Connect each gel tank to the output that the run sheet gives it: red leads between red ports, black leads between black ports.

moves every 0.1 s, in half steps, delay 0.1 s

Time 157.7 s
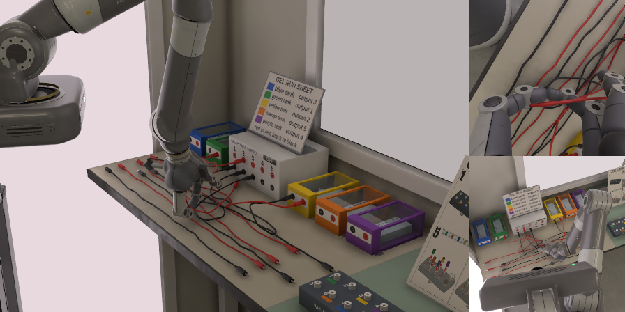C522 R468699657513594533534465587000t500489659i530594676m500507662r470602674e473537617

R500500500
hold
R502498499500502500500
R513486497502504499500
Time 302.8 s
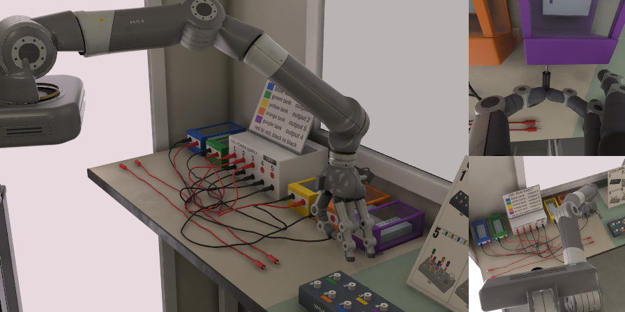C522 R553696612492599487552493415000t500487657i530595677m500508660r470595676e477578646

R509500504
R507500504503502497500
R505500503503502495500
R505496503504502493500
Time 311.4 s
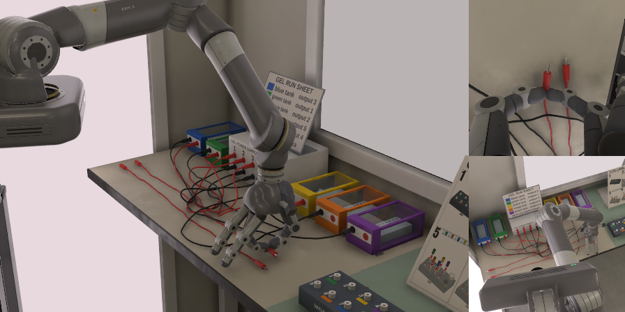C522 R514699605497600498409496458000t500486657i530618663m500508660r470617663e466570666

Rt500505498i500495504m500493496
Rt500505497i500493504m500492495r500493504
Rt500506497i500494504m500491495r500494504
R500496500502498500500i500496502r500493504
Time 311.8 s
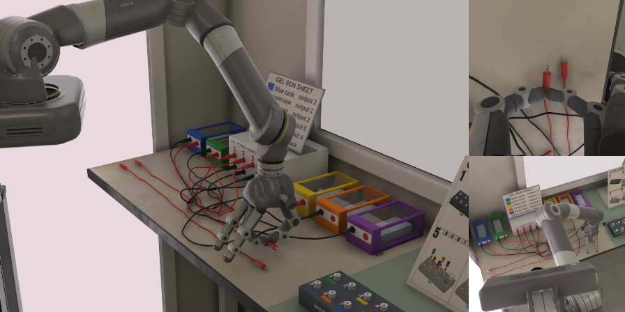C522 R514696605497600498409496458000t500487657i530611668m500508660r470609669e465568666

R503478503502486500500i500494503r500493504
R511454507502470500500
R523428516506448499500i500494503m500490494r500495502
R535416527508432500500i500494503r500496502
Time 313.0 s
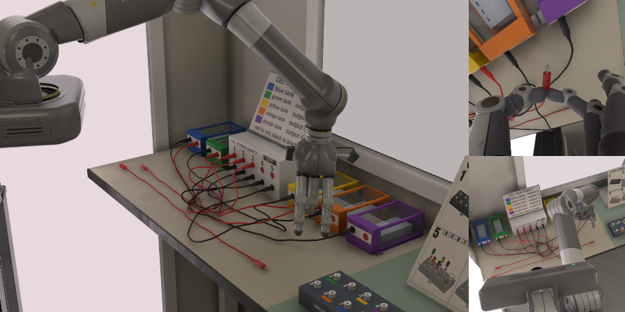C522 R539685624488599503512505401000t500487658i530595676m500508660r470595676e472560652

R514544510503448503500
R510528509503466503500
R505514503502484500500
hold
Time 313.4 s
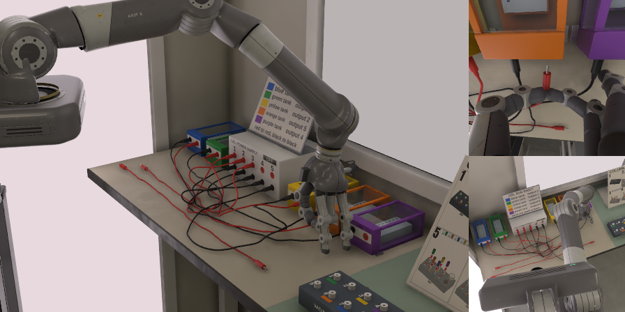C522 R542696626483599500551509414000t500487658i530595676m500508660r470595677e476570647

hold
hold
R503500505500500500500
R508500508
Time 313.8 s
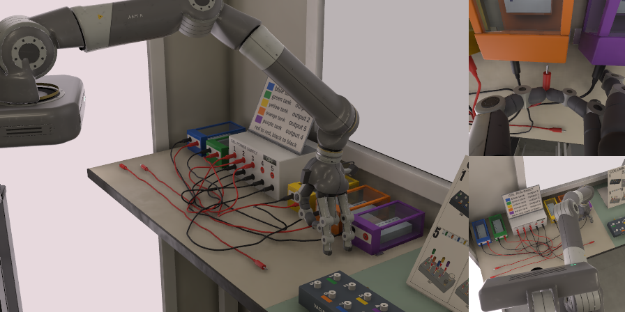C522 R543696626484599500552509415000t500487658i530595676m500508660r470595677e476570647

R510500509
R511500507
R509500506501502496500
R507500506503502495500
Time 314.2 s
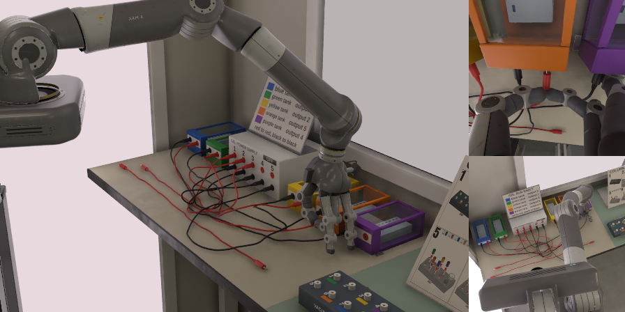C522 R545696628484599500552509415000t500487658i530595676m500508660r470595677e477572647

R505498503503502495500
R506496499504504493500
hold
hold
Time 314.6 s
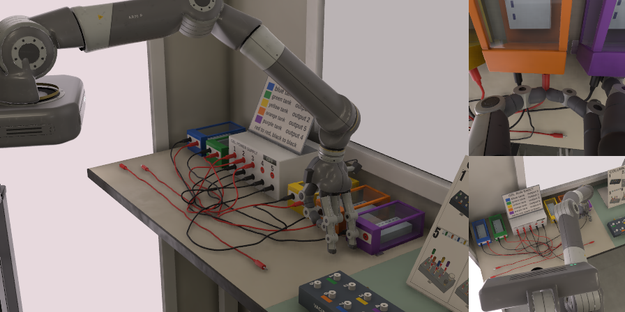C522 R546696628488599503551508414000t500487658i530595676m500508660r470595677e476570647

hold
R504498501t500507496m500489494
R506498501503502495500
R509496504507506489500m500488493
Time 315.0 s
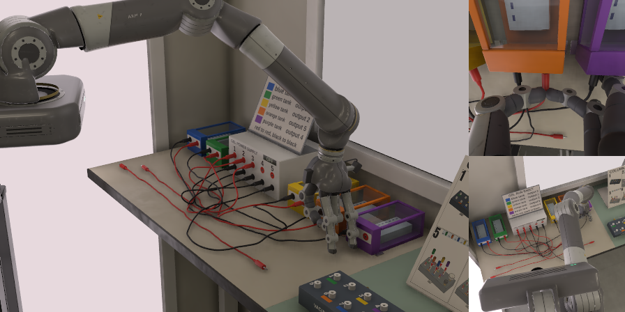C522 R546696628489599503550508414000t500487658i530595676m500508660r470595677e476570647

R511494507507506487500t500508496
R512496509506504491500e497492503
R514496511504502493500e499498504
R516494512
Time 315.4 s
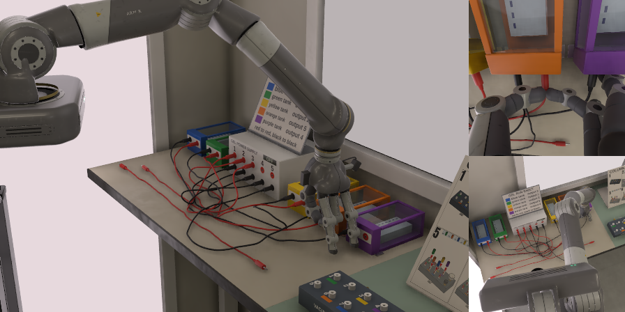C522 R547696629496600508548509413000t500487659i530595676m500508660r470595677e476566647

R519492515
R521494517
R519494517
hold
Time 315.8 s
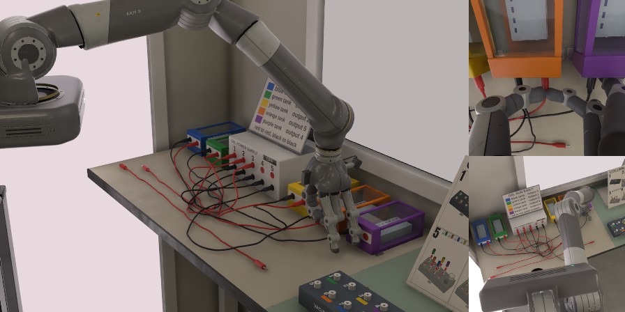C522 R548696630497600508548508413000t500487659i530595676m500508660r470595677e476566647

R514496511
R510496509
R507496506
R503498503
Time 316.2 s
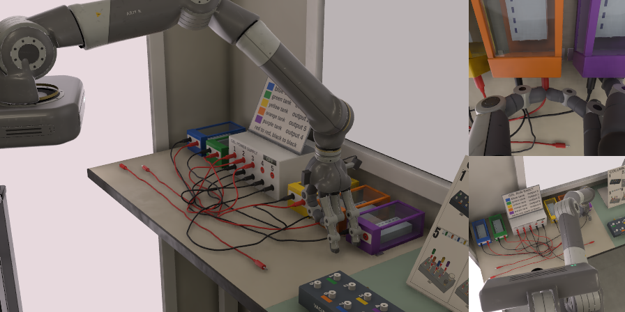C522 R548696630497600508548508413000t500487659i530595676m500508660r470595677e476566647

R501498502
R501498502
R502498500
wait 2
Rt500507495i500502499m500489493r500502499
R500498498t500502497i500513494m500497496r500513493
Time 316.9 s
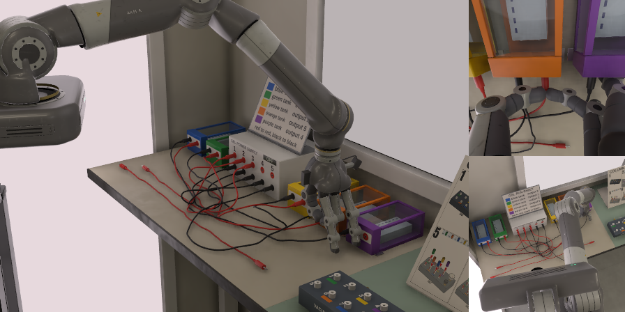C522 R548696630497600508548508413000t500487659i530595676m500508660r470595677e476566647

R499498498t500496499i500522487m500506499r500520489
Rt500494499i500527482m500510500r500526482
Rt500494499i500518486m500511501r500519486
R496500499i500510492m500506501
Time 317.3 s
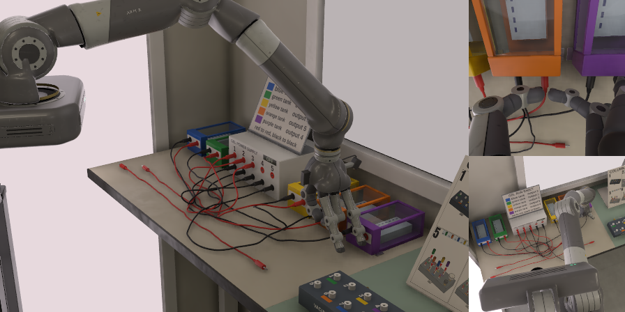C522 R548695629498600508548508413008t500483658i530618662m500514660r470617663e476565647

Rt500498500i500504497r500507493
R496498501r500503497
R498482500r500502498
R498468500r500504496
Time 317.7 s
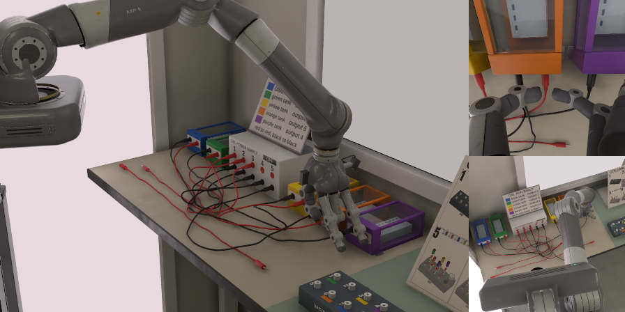C522 R547695629498600508548508413015t500480658i530625657m500518660r470621660e475564647

R489472493500490500500
R475484484498476500500
R454488467496456499500r500503497
R433482453496440499500
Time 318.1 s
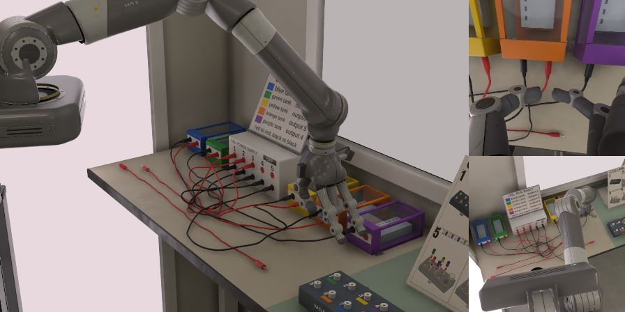C522 R545690628498600508555508417015t500480658i530623658m500518660r470622660e474558647

R419472442497432497500
R410466436497428497500
R408460435497428497500r500503497e471412456
R410456436497428497500
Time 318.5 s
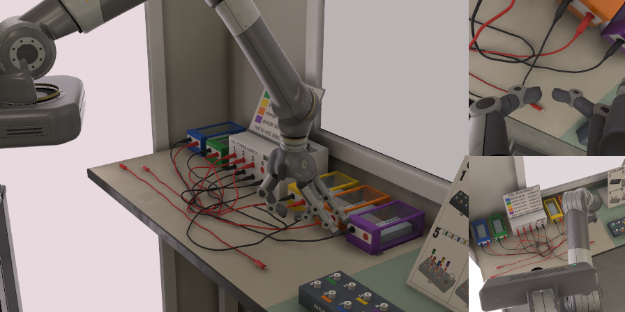C522 R525684614498600503592503461015t500480658i530623658m500518660r470621660e470541639

R412458436497428497500
R420464440499430496500r500503497
R438480450499430496500
R457500465499430496500r500503497
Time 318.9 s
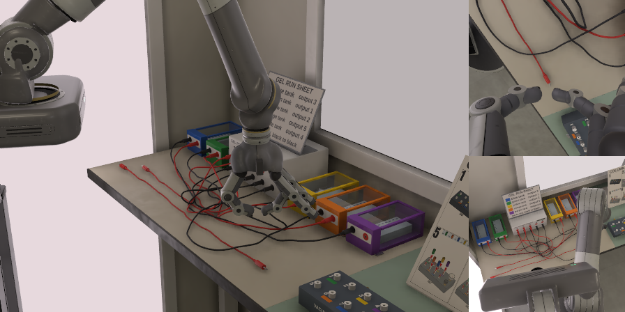C522 R507675601502600501599498515015t500480658i530623658m500518660r470619662e462522624

R487528487500440498500r500503497
R510546502500454498500r500503497
R520546509500474500500r500503497
R518536512500490500500r500503497
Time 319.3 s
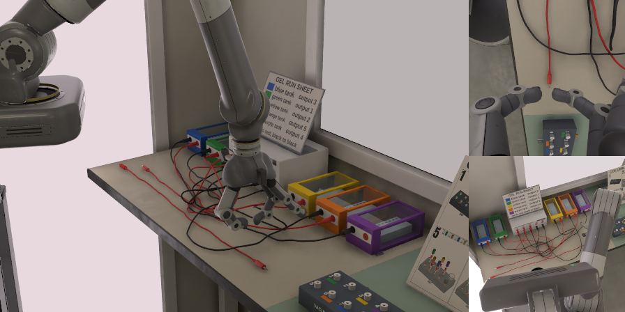C522 R505682598504600502584496554015t500480658i530623658m500518660r470617663e463522611

R511518507
Rr500505496
Rr500506495
R500500500
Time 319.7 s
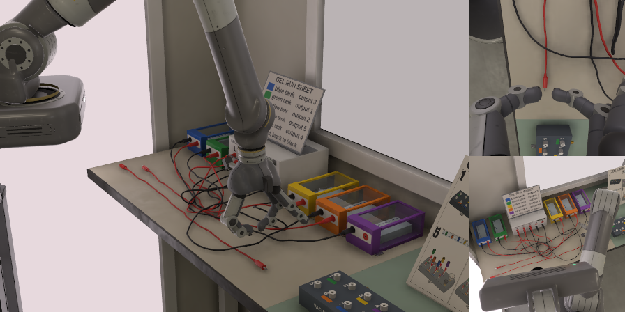C522 R507685599504600502583496555015t500480658i530623658m500518660r470617664e466526611

R500502502r500505496
R500516500r500505496
R500530500500498500500r500505496
R500542500500496500500r500503497
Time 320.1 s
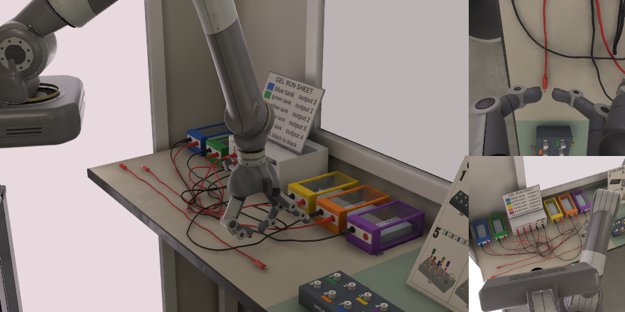C522 R507688599504600502583496555015t500480658i530623658m500518660r470622660e467527611

R500546500500496500500
R500544500r500502498
R500538500
R500534500500498498500
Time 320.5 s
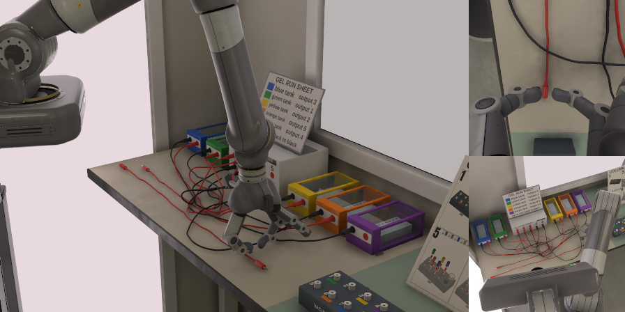C522 R507697600503600502582496557015t500480658i530623658m500518660r470624657e472535608

R500530500
R500528500
R500524500
R500514500
